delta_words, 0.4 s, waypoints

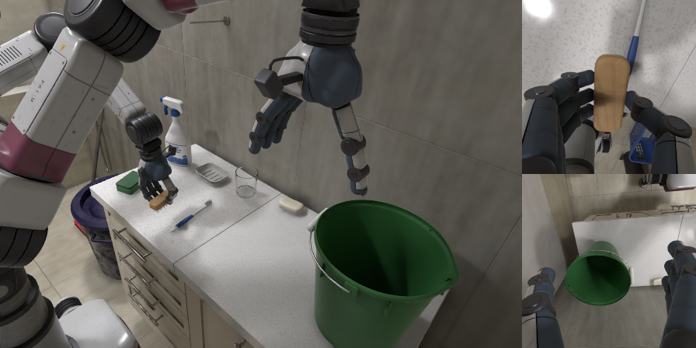R 75 231 387, 0 100 0, -74 0 67, 126, tips 0 -75 145, 23 74 147, 0 74 147, -23 74 147. L -259 657 830, 10 99 4, 87 -7 -49, 31, tips 0 25 144, 23 -23 147, 0 -23 147, -23 -23 147. Camera 763, 3 56 83, 100 -6 0

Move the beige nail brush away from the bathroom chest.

R right 0 L right 125 down 17 near 58 cw 12 close 14t500486495i500508498m500508498r500508498
